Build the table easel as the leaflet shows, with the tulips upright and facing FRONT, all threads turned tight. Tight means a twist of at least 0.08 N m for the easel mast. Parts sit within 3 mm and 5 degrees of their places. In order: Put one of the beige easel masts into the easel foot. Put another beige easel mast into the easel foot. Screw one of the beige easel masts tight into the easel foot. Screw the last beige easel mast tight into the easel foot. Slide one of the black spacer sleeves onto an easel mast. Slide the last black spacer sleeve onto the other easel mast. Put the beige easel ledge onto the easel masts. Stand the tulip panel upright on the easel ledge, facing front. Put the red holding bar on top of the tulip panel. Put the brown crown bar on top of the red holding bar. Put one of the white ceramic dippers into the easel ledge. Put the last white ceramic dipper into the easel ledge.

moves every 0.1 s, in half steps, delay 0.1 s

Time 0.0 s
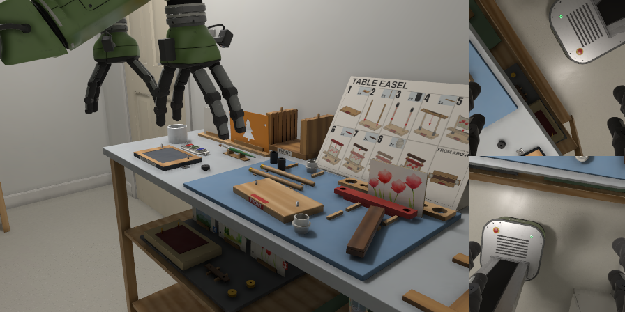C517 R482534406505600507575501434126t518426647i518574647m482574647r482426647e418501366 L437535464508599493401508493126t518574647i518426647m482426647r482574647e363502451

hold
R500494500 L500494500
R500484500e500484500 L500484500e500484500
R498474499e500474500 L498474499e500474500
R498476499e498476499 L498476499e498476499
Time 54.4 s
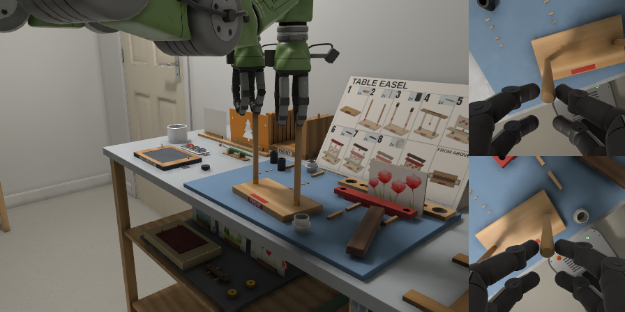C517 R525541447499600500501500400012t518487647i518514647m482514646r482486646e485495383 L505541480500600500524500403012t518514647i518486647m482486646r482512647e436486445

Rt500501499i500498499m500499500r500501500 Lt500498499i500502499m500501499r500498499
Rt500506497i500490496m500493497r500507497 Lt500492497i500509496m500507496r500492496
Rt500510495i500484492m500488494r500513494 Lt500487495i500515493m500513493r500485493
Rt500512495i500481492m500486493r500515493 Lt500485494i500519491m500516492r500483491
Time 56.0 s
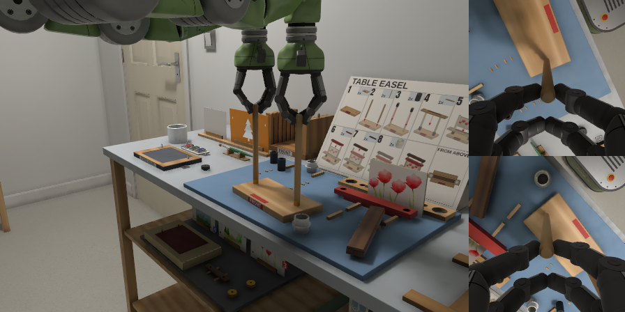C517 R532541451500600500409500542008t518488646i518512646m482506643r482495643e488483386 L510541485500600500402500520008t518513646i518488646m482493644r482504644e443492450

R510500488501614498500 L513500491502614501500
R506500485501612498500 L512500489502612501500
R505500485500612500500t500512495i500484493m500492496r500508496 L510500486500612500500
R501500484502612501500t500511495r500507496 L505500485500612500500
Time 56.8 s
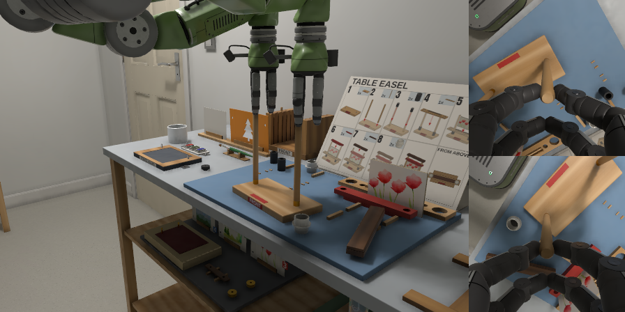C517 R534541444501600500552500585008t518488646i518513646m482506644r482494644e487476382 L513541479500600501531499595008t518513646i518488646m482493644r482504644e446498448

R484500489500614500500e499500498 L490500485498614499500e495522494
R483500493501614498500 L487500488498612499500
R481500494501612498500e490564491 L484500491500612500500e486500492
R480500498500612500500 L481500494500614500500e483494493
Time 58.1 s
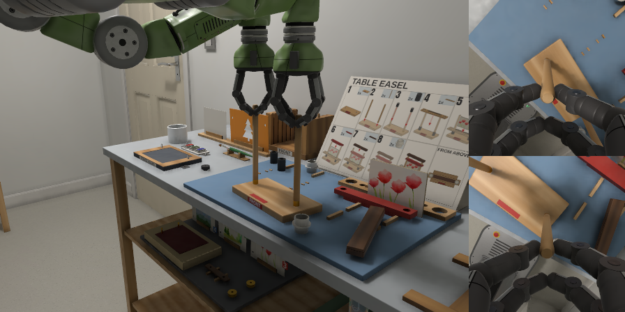C517 R528541442500600499595500467010t518487647i518514647m482507644r482493644e484480379 L509541476500600500600500491010t519514646i518487646m482492644r482505644e442502446

Rt500498500i500502500m500502500r500498500 Lt500502500i500498500m500498500r500502500
Rt500498500i500502500m500502500r500498500 Lt500502500i500498500m500498500r500502500
Rt500494500i500505500m500506501r500493501 Lt500505500i500494500m500494501r500508501
Rm500508502r500492502 Lt500504500i500495500m500493502r500510502
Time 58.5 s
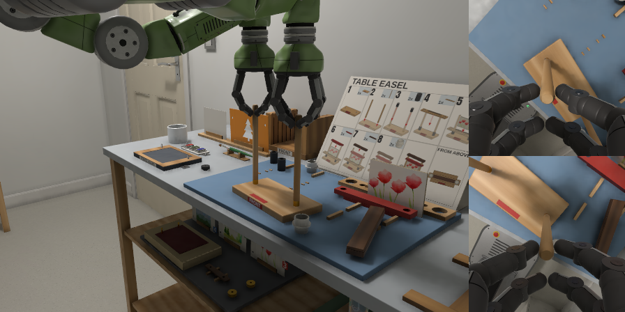C517 R528541442500600499595500468019t518483647i518517647m482511644r482489645e484480379 L509542476500600500600500491019t518518647i518483646m482488644r482510645e442502446

Rm500508502r500492502 Lm500493502r500510502
Rm500506502r500494502 Lr500507501
R501498498500492500500m500504501r500496501 L500498500500492500500m500497501
R507498498500454500500e505514504 L506498500500454500500
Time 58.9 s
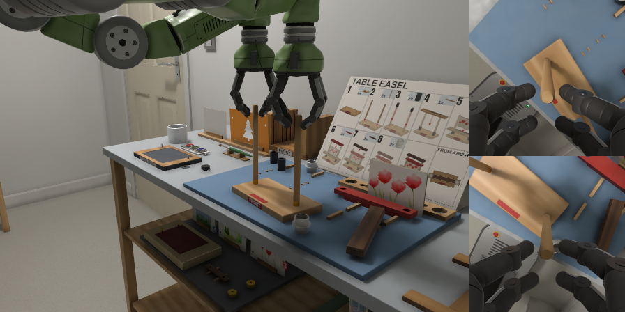C517 R529541442500600499597500474023t518480647i518520647m482518646r482482647e484480379 L509541477500600500600500497023t518519647i518480646m482482646r482518646e442502446

R511500497500412500500m500502500 L512498502500412500500r500501500
R515500500500390500500r500499500 L516498503500392500500m500499500
R516498503500388500500 L515498506501388498500
R513498506500388500500 L510498509501386498500
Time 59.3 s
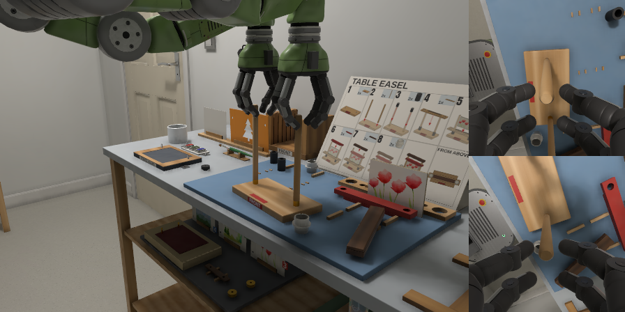C517 R532541443500600499591500541023t518480647i518520647m482519646r482481647e486484381 L512541478500600500579500561023t518519647i518480646m482481646r482519646e444498447

R510498509500386500500 L507500511500386500500
R507498512500386500500 L504498514500388500500
R506500514500388500500 L502498515500388500500
R504498516500388500500 L497498516501388498500
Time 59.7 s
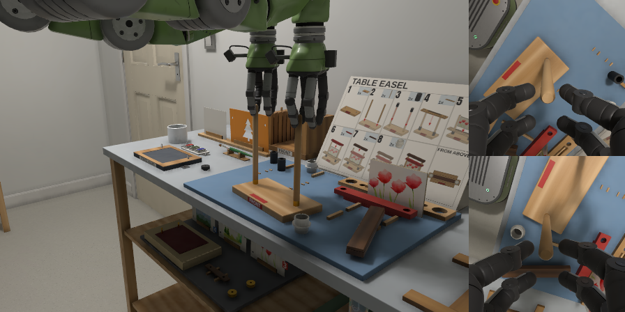C517 R534541445501600499530500596023t518480647i518520647m482520646r482481647e488487384 L514541481500600500506500600023t518519647i518480646m482481646r482519646e445493448

R499498516500388500500e505504510 L495498517501388498500e500488506
R494498515500386500500 L492498514500388500500e500488506
R490498512500386500500 L488498511500388500500e498484506
R488498511500388500500 L485498510500388500500e493484504
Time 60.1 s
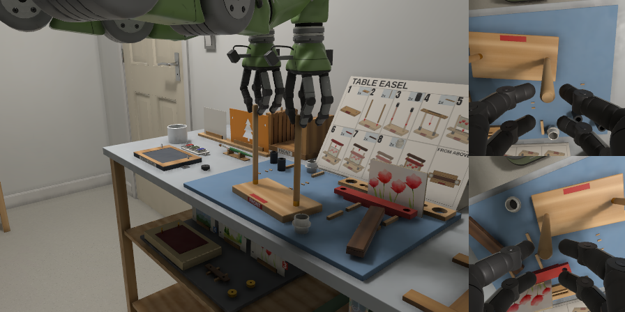C517 R533541449501600500448500585023t518480647i518520647m482520646r482481647e489489386 L512541484500600500430500571023t518519647i518480646m482481646r482519646e444490449

R486498511500388500500 L483498507500386500500
R485500508500388500500 L482498505500386500500
R484498506500388500500 L481498501500388500500
R481498501500388500500 L480498496500388500500
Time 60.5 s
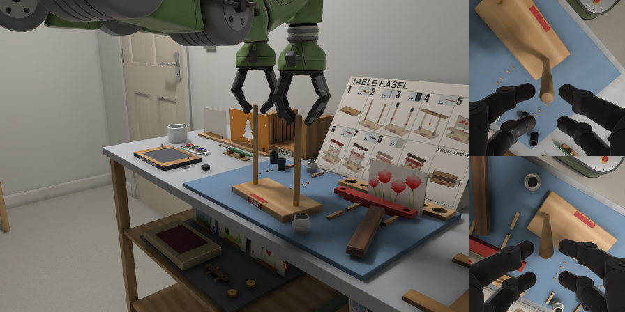C517 R530541451500600500402500519023t518480647i518520647m482520646r482481647e489492387 L509541485500600500400500495023t518519647i518480646m482481646r482519646e441486449

R482498497500388500500 L481498492500388500500
R481500492500386500500 L484498489500388500500
R484498491500386500500e496510499 L485498487500388500500e490494493
R485500487500388500500e500502500 L488498486500388500500e492506493
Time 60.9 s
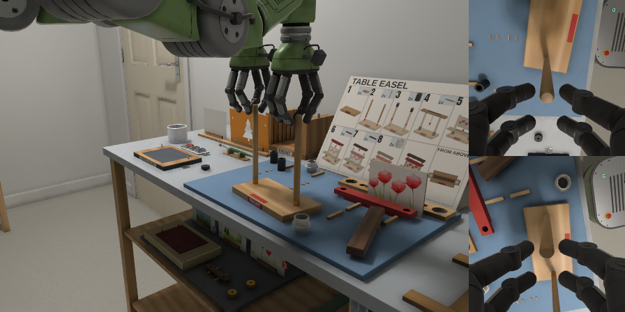C517 R527541450500600500421500439023t518480647i518520647m482520646r482481647e487496386 L506541484500600500437500422023t518519647i518480646m482481646r482519646e438483447

R488498486500388500500e498500493 L493498483500386500500e493510494
R491500483500388500500e497500495 L495500482500386500500e496510493
R495498482500394500500 L497500482500394500500e498504493
R498498487500434500500 L500498487500434500500e501500496
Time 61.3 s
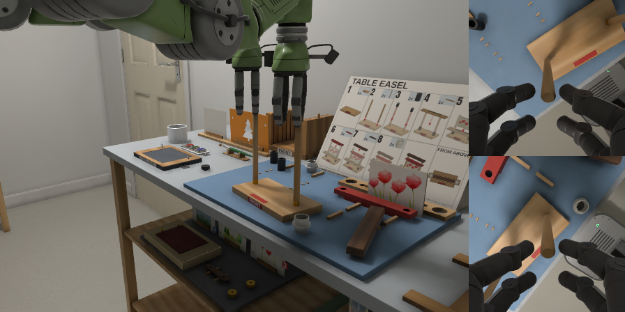C517 R525541447500600500497500400023t518480647i518520647m482520646r482481647e485497384 L505541480500600500520500402023t518519647i518480646m482481646r482519646e436485445

R497500495500476500500 L500498494500476500500
hold
hold
Rt500503500i500496500m500498500r500503500 Lt500497500i500503500m500502500r500498500
Rt500506500i500494500m500496500r500505500 Lt500495500i500505500m500505500r500496500
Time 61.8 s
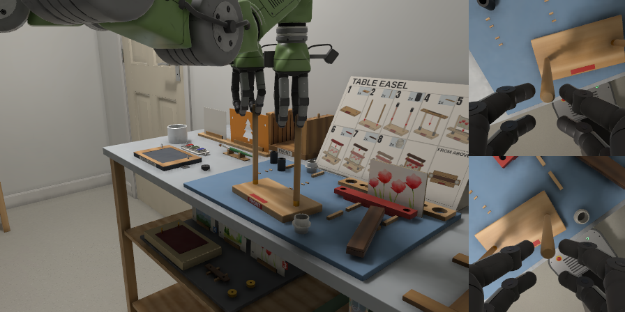C517 R525541447500600500501500400022t518481647i518519647m482519646r482481647e485498384 L505541480500600500525500403022t518519646i518481646m482481646r482519646e436485445

R499498498m500496500r500505500
Rt500506500i500494500m500496500r500505500 Lt500495500i500505500m500505500r500496500
Rt500504500i500498499m500496500r500505500 Lt500495500i500505500m500505500r500496500
Ri500499499m500496500 Lt500496500r500496500
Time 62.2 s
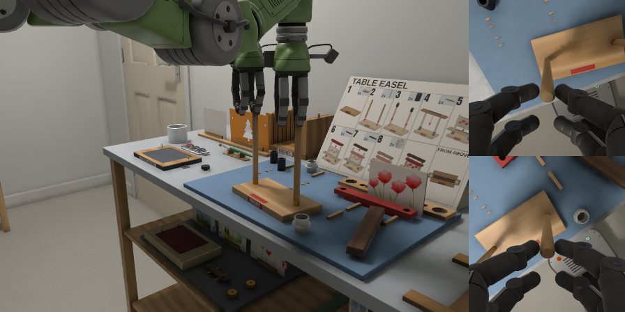C517 R525541447500600500501500400011t518487647i518515647m482515646r482487647e485498384 L505541480500600500525500403011t519513647i518486647m482487647r482514646e436485445

Rt500502499i500496499m500499500r500501500 Lt500497499i500504498m500503499r500497499
Rt500506497i500488496m500494497r500507497 Lt500493496i500511495m500509496r500491496
R498500499500508500500t500510495i500482493m500488494r500513494 L498500501500508500500t500488494i500517492m500514493r500486493
R500500506500546500500t500511495m500488495 L498500508500546500500t500489495i500515493m500511494r500489495e505512506
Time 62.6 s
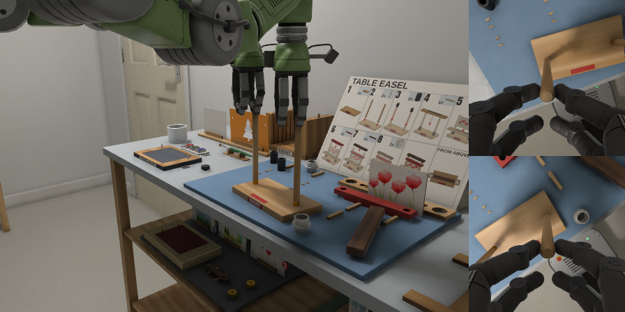C517 R525541447500600500501500400010t518488647i518514647m482510645r482492645e485498384 L505541480500600500524500403009t519513646i518487646m482493644r482508644e436485445

R502500513500588500500m500492497 L498500512500588500500t500488495i500516493m500509495r500491496e508520509
R504500514500610500500m500494498r500506497 L502500515500608500500i500517492m500510495r500490495e512522510
R509500513500614500500 L504500516500612500500t500487494i500518492e514518510
R511500512500612500500t500510496i500485494 L506500514500614500500e516518511
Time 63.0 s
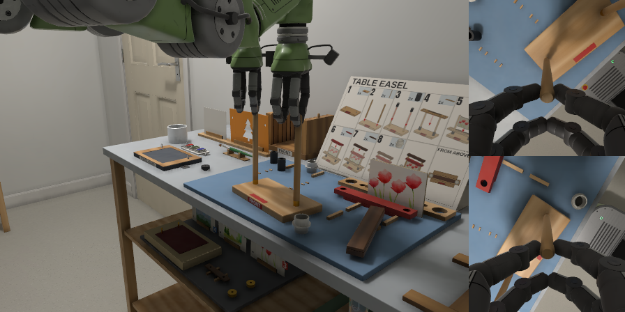C517 R526541449500600500440500420009t518488646i518513647m482507644r482495644e487494386 L505541483500600500461499408008t519512646i518488646m482495643r482506643e438489447

R512500508500612500500 L511500512500614500500
R513500504501614498500 L512500508500614500500
R514500502501612498500t501509496m500495498r500505497 L513500504500612500500m500511495
R515500498500612500500i500486494 L515500500501612498500r500490495
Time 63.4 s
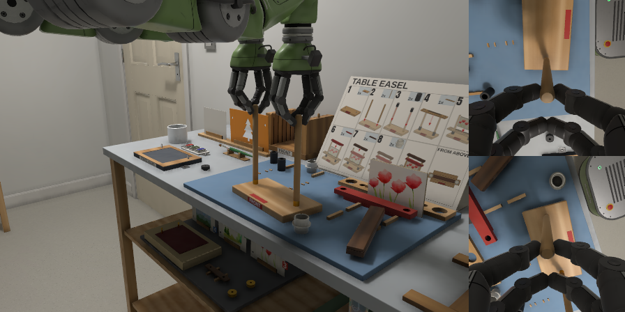C517 R529541451500600500400500491009t518488646i518513647m482507644r482495644e488489387 L508541485499600500405499468008t519512646i518488646m482495643r482506643e441492449

R514500494500614500500r500505498 L515500498501614498500
R514500489500614500500t500510496i500486494 L514500494500614500500
R512500489501612498500i500485494m500494497r500506497 L514500489502612501500
R508500486501612498500 L512500487500612500500
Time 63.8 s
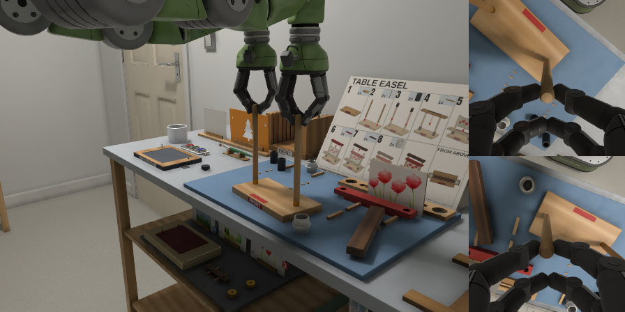C517 R533541450500600500427500568009t519488646i518513647m482507644r482495644e489484386 L511541485500600500413500550008t519512646i518488646m482495643r482506643e444494450

R505500483500612500500 L508500486500614500500
R501500482500614500500 L505500483500614500500
R499500483500614500500 L501500482500612500500
R494500484501612498500t500511496r500507497 L499500481500612500500
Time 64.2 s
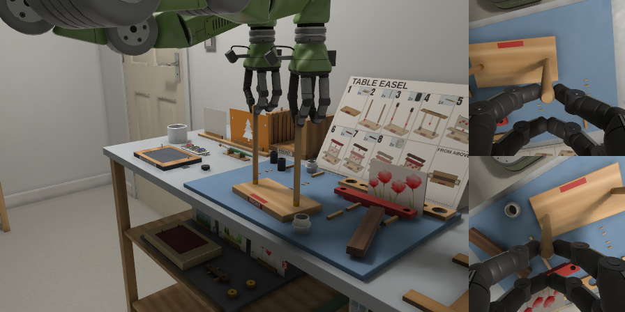C517 R534542446500600499513501599009t518488647i518512647m482507643r482495644e489480384 L514542481500600500490500599008t519512646i518488646m482495643r482506643e446497449

R490500485501612498500 L495500482501612498500
R488500486500614500500 L491500483500612500500
R485500487500614500500m500494498 L488500486500612500500
R484500491500612500500 L485500487500614500500e491510495
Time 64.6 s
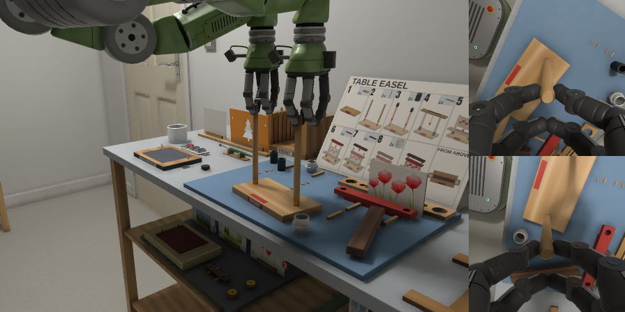C517 R532541443500600500583500556009t518488647i518512647m482507643r482495644e487477381 L513542478500600500567500574008t519512646i518488646m482495643r482506643e445501447

R481500494500612500500t500510496i500487495m500495498r500505498 L482500490500614500500
R482502499500614500500e493558496 L481500494500612500500e487498494
R481502501500606500500m500496498 L482500497500604500500
R487500500498566499500t500509496i501488495r500504498 L488500498500566500500
